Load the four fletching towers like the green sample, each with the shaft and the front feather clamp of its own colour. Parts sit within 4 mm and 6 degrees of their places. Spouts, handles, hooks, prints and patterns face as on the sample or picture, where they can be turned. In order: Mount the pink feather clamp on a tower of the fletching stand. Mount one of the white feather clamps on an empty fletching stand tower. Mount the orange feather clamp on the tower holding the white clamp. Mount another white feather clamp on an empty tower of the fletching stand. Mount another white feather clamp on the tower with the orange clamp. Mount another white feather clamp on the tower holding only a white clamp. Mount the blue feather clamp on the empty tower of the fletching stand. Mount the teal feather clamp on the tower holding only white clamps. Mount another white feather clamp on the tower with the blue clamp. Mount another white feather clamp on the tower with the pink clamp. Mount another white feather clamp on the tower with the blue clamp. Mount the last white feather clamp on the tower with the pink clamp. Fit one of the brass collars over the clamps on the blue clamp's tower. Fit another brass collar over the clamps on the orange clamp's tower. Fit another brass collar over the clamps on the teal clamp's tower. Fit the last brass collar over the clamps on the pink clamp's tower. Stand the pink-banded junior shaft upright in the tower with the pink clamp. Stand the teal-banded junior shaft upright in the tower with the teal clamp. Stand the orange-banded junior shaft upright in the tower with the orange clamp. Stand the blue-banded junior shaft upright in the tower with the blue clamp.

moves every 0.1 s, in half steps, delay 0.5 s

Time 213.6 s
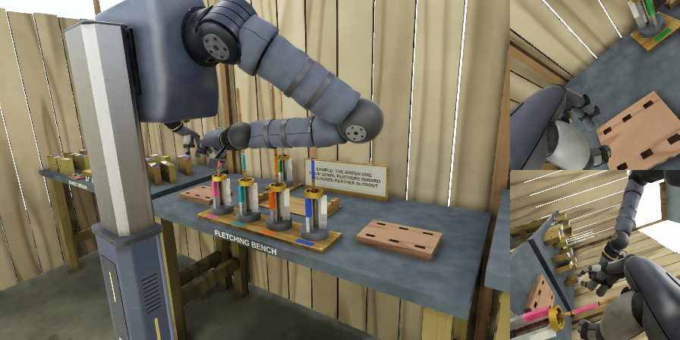C514 R467548506495567574423450540040t515519624i524575625m506574625r490540566l479539559e557517420 L431561593500600501436501423028t515475625i524432626m506431626r490460566l478461560e350467562

R507508559500516500500
R503506551500512500500
R500504542500508500500
R497502532
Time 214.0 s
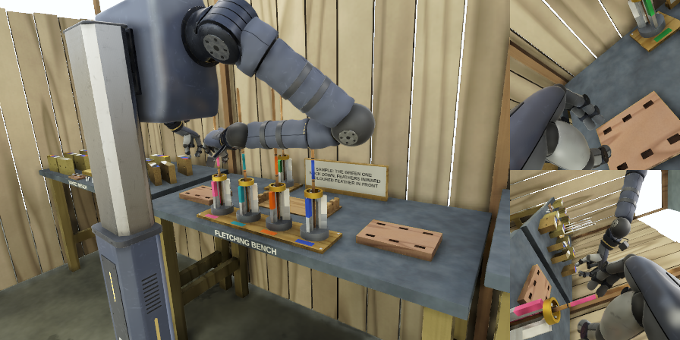C514 R468549516502567574426451546040t515519624i524575625m506574625r490540566l479539559e555519428 L431561593500600501436501423028t515475625i524432626m506431626r490460566l478461560e350467562

R494500523500502500500
R495498514
R497500508
R498500506
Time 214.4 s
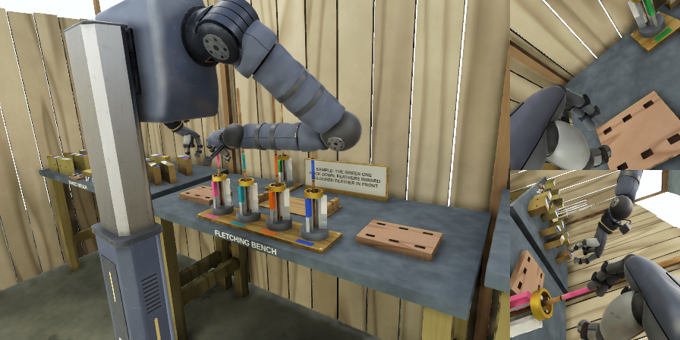C514 R470551528509568573431451554040t515519624i524575625m506574625r490540566l479539559e551523436 L431561593500600501436501423028t515475625i524432626m506431626r490460566l478461560e350467562

R497500508
R497500508
R498500506
R498498506
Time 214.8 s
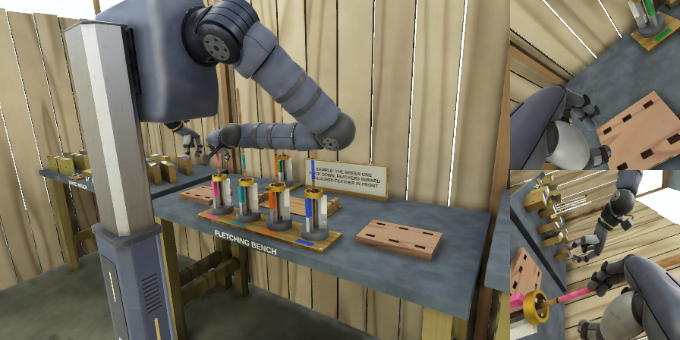C514 R469551533510568573432451555040t515519624i524575625m506574625r490540566l479539559e549524442 L431561593500600501436501423028t515475625i524432626m506431626r490460566l478461560e350467562

R496498505
hold
hold
hold
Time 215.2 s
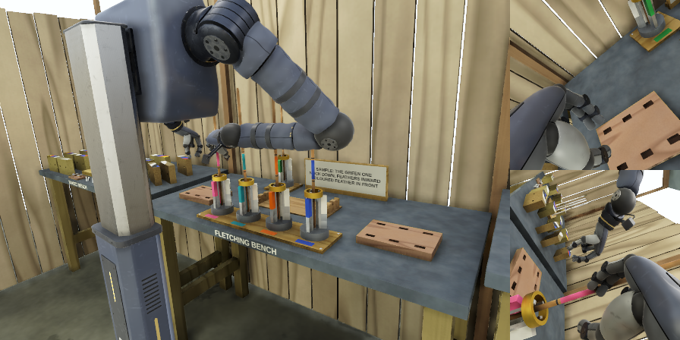C514 R468551534510568573432451555040t515519624i524575625m506574625r490540566l479539559e549524443 L431561593500600501436501423028t515475625i524432626m506431626r490460566l478461560e350467562

R501500498
hold
R502500497
R501500496
R502500494
R503500492
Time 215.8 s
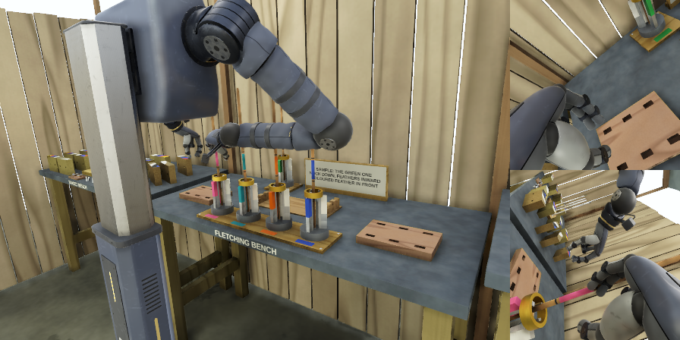C514 R468551535510568573432451555040t515519624i524575625m506574625r490540566l479539559e548524444 L431561593500600501436501423028t515475625i524432626m506431626r490460566l478461560e350467562

R505500486
R506500485
R505500489
hold
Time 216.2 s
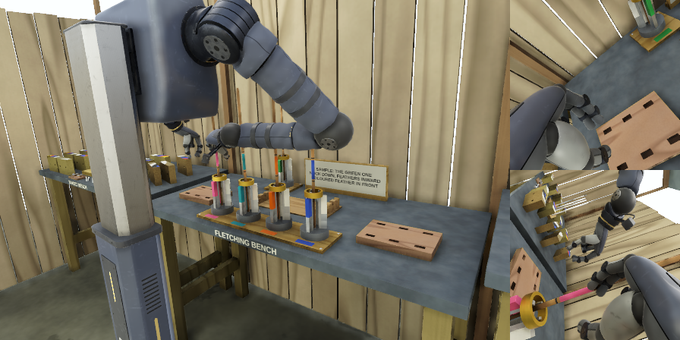C514 R468551535510568573432451555040t515519624i524575625m506574625r490540566l479539559e549524444 L431561593500600501436501423028t515475625i524432626m506431626r490460566l478461560e350467562

hold
hold
R497500490 L503496492502508501500t500496499i500503499m500502499
R496500478500498500500 L507488483504518501500t500491498i500505499m500504499r500500498l501500498
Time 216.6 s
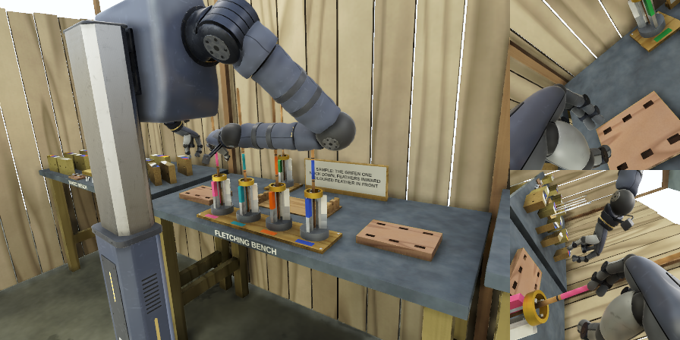C514 R469551532510568573432451555040t515519624i524575625m506574625r490540566l479539559e550524441 L431561593500600501436501423028t515475625i524432626m506431626r490460566l478461560e350467562

R496500455500494500500e509500464 L515478469511536498500t500497500i500502500m500501500r500500501l501500500
R497498436500490500500e516494447 L520470455517552497500t500495499i500502500m500502500r500500499l500500499
R502494415500484500500e526480430 L525466444520564500500t500503501i500499501m500499501r500500501l500500501
R510492404500482500500e532466415 L528462441523570499500i500499500m500501500
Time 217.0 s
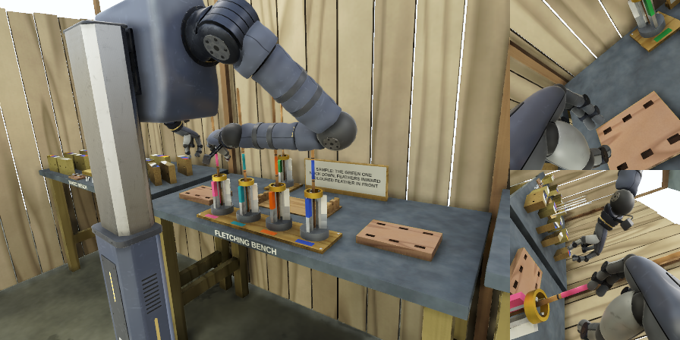C514 R469551532510568573432451555040t515519624i524575625m506574625r490540566l479539559e550524441 L431561593500600501436501423028t515475625i524432626m506431626r490460566l478461560e350467562

R516490406500482500500e532456407 L528462441524572498500i500499500
R518490417500482500500e526454413 L525464442524572498500
R516494440500486500500 L525464444525570496500
R510498463500492500500 L524464446525570496500
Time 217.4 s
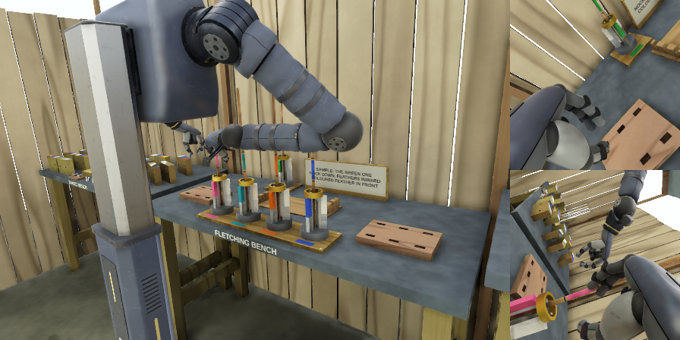C514 R468550521506568574429451551040t515519624i524575625m506574625r490540566l479539559e551524434 L434556586502599510416508446019t515469624i524436625m506434625r490460565l479461559e349463561

R503498485 L523466448525570496500
L523468448528570495500
R502500501 L522466449527570493500
L522468449529570491500
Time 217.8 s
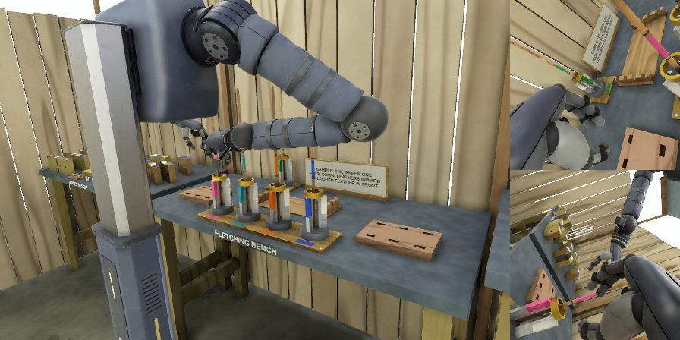C514 R471548502496567574423451541040t515519624i524575625m506574625r490540566l479539559e558515416 L440548574513596525401514497022t515472624i524435625m506434625r490460566l479461559e348456559

L521476451528570488500
L521488451525568486500
L521518454521568481500e516542529
L522546456516564477500e505588531
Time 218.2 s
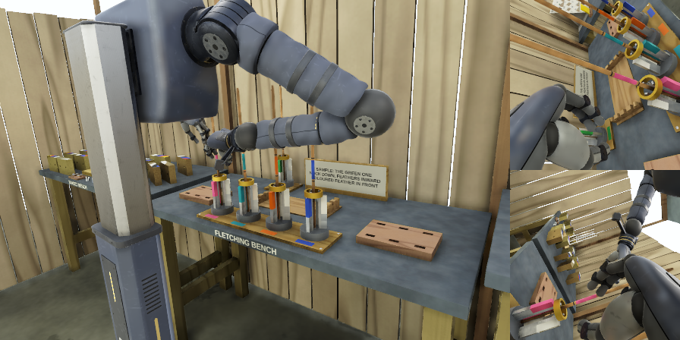C514 R472548499495567574422451539040t515519624i524575625m506574625r490540566l479539559e558512410 L446540563531589533414512549022t515472624i524435625m506434625r490460566l479461559e351448560

L517546470511544481500e488596513
L508532486505522489500e487570501
L503522492503514492500e511520513
L505522489502512494500e539490531
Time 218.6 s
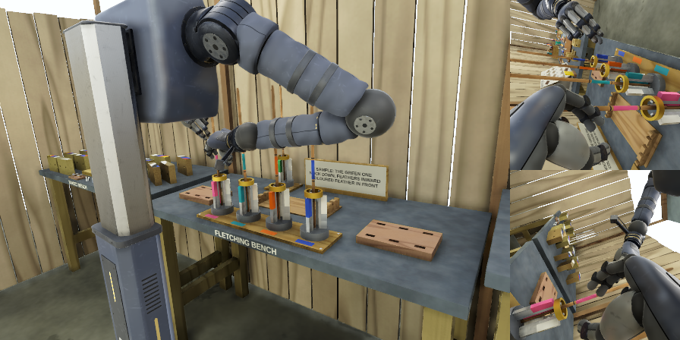C514 R472548499495567574422451539040t515519624i524575625m506574625r490540566l479539559e559512410 L451536552555579527451504587022t515472624i524435625m506434625r490460566l479461559e356444563

L512524487502514494500e543496533
L515526489502514494500e533512526
L517520493502510494500e532512523
L521514495502506494500e546498528
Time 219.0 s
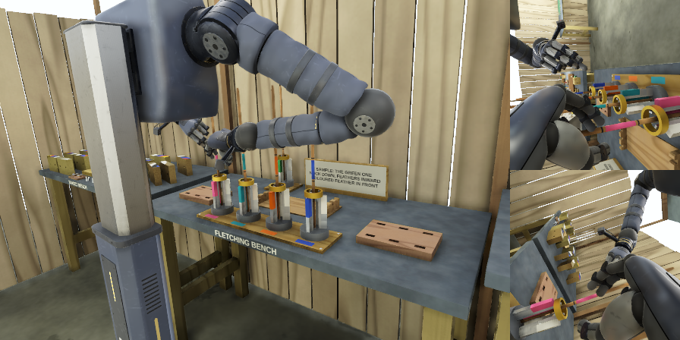C514 R472548499495568574422451539040t515519624i524575625m506574625r490540566l479539559e558512410 L455544547570570515477502597022t515472624i524435625m506435625r490460566l479461559e355461566

L520506497e546488526
L517502500e536486519
L513500502e523488512
L507500500t500495500i500504500m500504500e517494507
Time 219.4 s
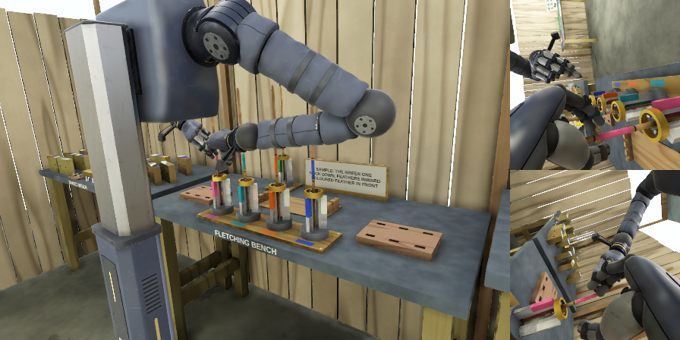C514 R472548499495567574422451539040t515519624i524575625m506574625r490540566l479539559e558512410 L458549544574566509487501599022t515472624i524435625m506435625r490460566l479461559e363461572

Li500505500m500505500
Lt500495500i500505500m500505500
Lt500495500i500505500m500505500
Lt500496500i500505500m500505500
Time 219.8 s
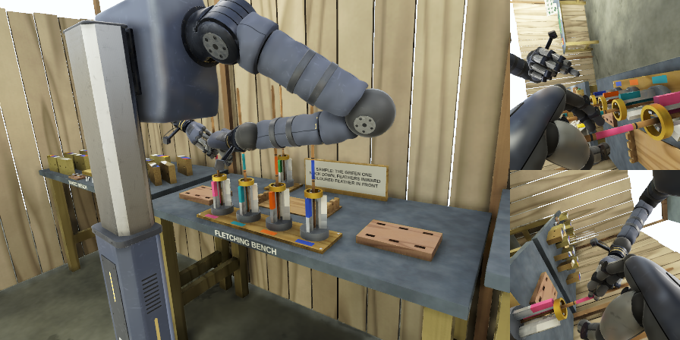C514 R472548499495567574422451539040t515519624i524575625m506574625r490540566l479539559e558512410 L462550544576565508489500599022t515472624i524435625m506435625r490460566l479461559e372460577

Lt500495500i500505500m500505500
Lt500495500i500506500m500505500
Lt499500500i500506500m500501500
Lt500497499i500502499m500502499
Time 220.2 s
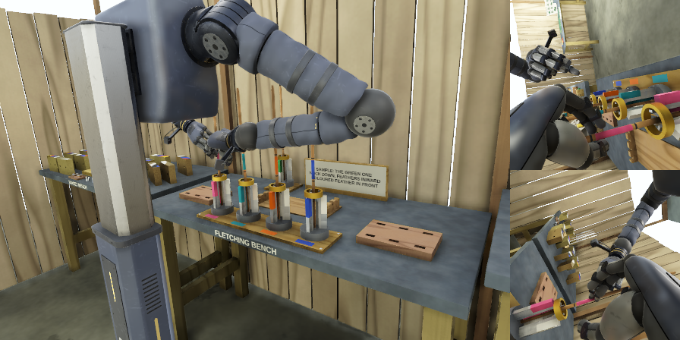C514 R472548499495567574422451539040t515519624i524575625m506574625r490540566l479539559e559512410 L462550544576565508489500599012t515467624i524440625m506439625r490460566l479461559e374459578

Lt501492497i499502498m499503498r500500499l500500499
Lt501489496m499504498r500500497l501500497
Lt501492497m500503498
Lt500493498i499503499r500500497
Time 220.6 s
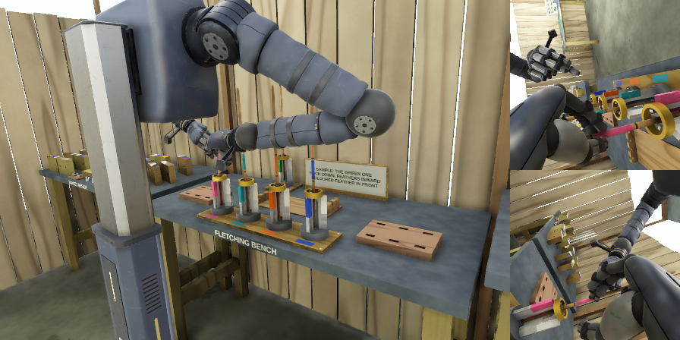C514 R472548499495567574422451539040t515519624i524575625m506574625r490540566l479539559e559512410 L462550544576565508489500599004t515464625i524445626m507444626r490460566l479461559e374459578

L503500500r500500497l500500498
Ll500500498
L503500500e509494504
L503500500t501493498m499504499r500499498l500499498e514494505
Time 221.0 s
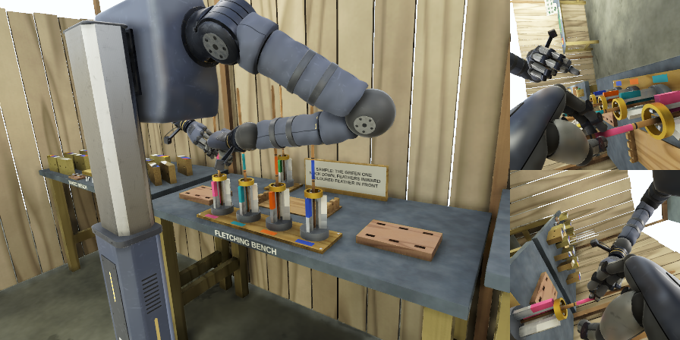C514 R472548499495567574422451539040t515519624i524575625m506574625r490540566l479539559e559512410 L462550544576565508489500599003t515462624i524445625m506444625r490460564l479461558e374459578

L503500500
Lr500499498
Lt501492498m500504498l500499499
Li499504499r500499498l500499499
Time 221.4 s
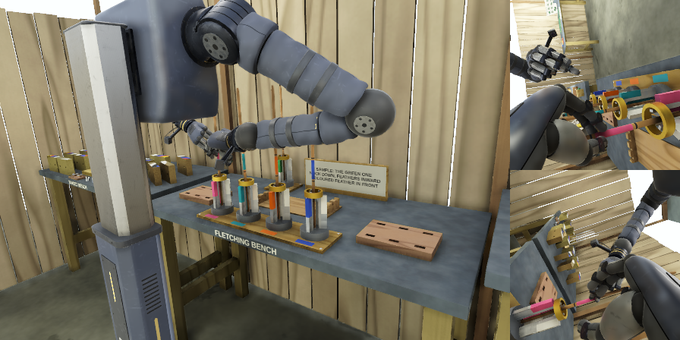C514 R472548499495567574422451539040t515519624i524575625m506574625r490540566l479539559e558512410 L463550544576565508489500599003t515463624i524445625m507444625r490460561l479461555e374459578

Ll500499499
L497500498
L492500497m500505498r499499499l500500499
L492500494t501491497
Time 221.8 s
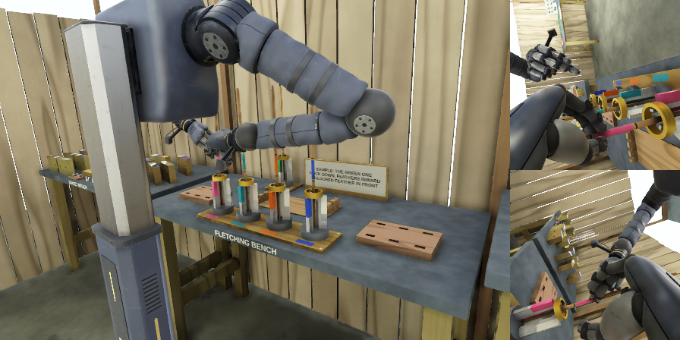C514 R472548499495567574422451539040t515519624i524575625m506574625r490540566l479539559e558512410 L463550544576565508489500599003t515463624i524445625m506444626r490459559l479460554e376458579

L493500493
L495500494r500499499
Ll500499499
hold
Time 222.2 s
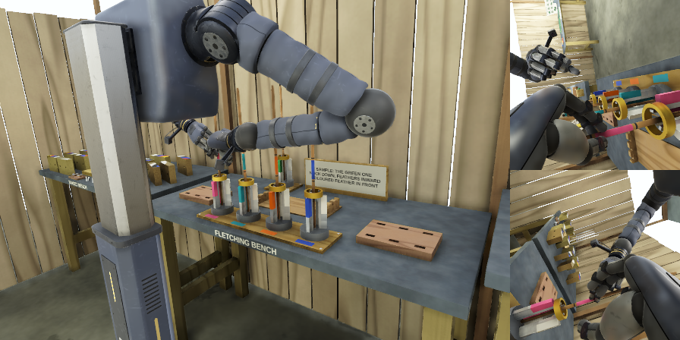C514 R472548499495567574422451539040t515519624i524575625m506574625r490540566l479539559e558512410 L463550543576565508489500599003t515463625i523445626m506444625r490458557l478459552e375458579

L503500502
L504500505
L505500506
hold
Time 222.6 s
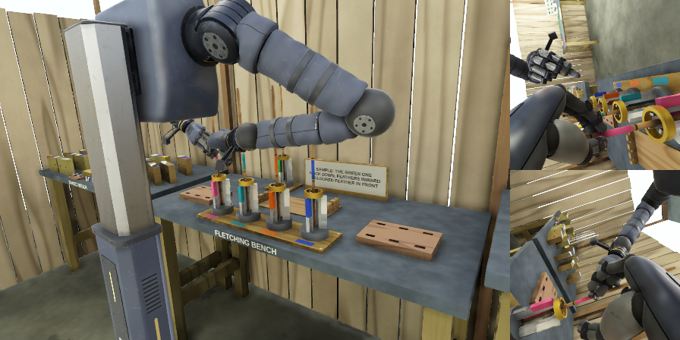C514 R472548499495567574422451539040t515519624i524575625m506574625r490540566l479539559e558512410 L461550542576565508489500599003t515462624i523445626m507444626r490457557l478459552e374458578

hold
hold
L499500502
Lt501494498i500503499m499504498
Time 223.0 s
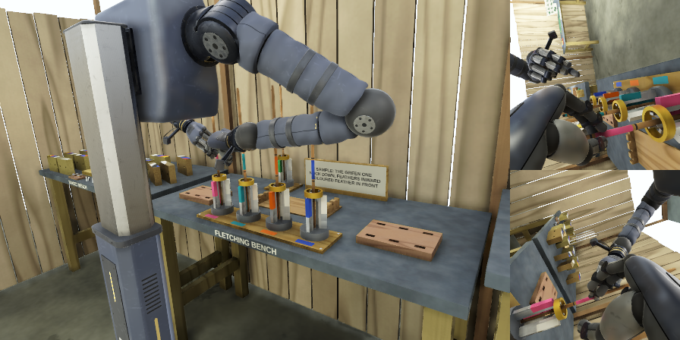C514 R472548499495567574422451539040t515519624i524575625m506574625r490540566l479539559e558512410 L462550543576565508489500599003t515462624i523445626m507444626r490457556l478458551e374458578

Lt500498499i500501499m500501499
Lt500501500i500499500m500499500
Lt500502500i500497500m500497500
Lt500503500i500496500m500496500
Lt500504500i500495500m500496500
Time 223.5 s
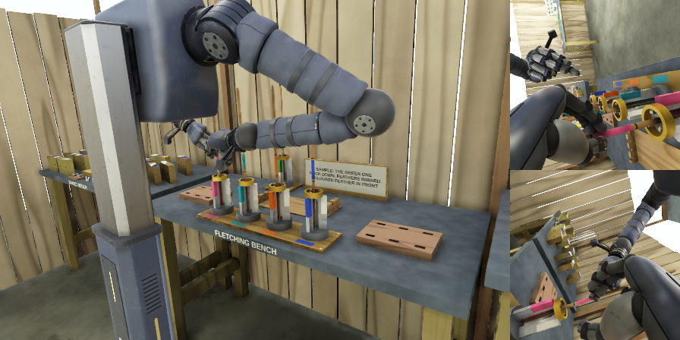C514 R472548499495567574422451539040t515519624i524575625m506574625r490540566l479539559e558512410 L462550543576565508489500599003t515463624i523445626m507444626r490457556l478458551e375458579

Lt500503500r500502503l501502502
Lr500501503l500501503
Lt500503500i500496500m500497500r500502507l500501504
Lt500505500i500495500m500495500l500501503
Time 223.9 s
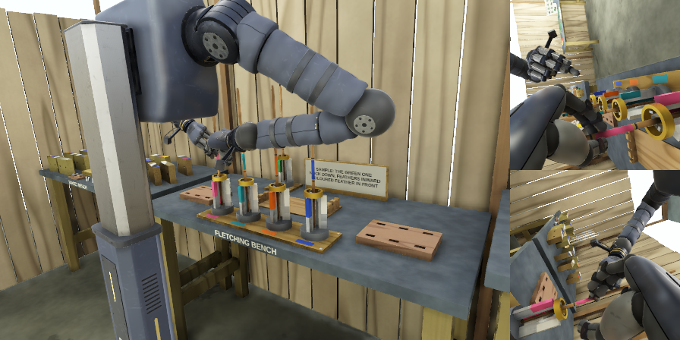C514 R472548499495567574422451539040t515519624i524575625m506574625r490540566l479539559e558512410 L462550543576565508489500599007t515465625i524443625m507442626r490457556l478458551e375458579

Lr500501503l501502504
Lr500500502
Li500499500r500500502l501501503
hold
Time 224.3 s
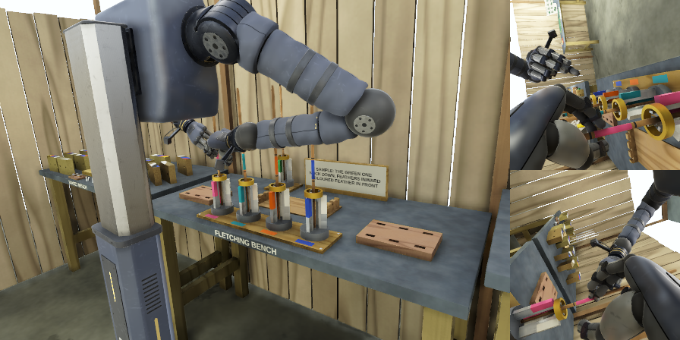C514 R472548499495567574422451539040t515519624i524575625m506574625r490540566l479539559e558512410 L462550543576565508489500599014t515468624i524439625m507439626r490458559l478459553e375458579

Lr500500502
L497500500l500500501
L493500500
L487500498
L484498498
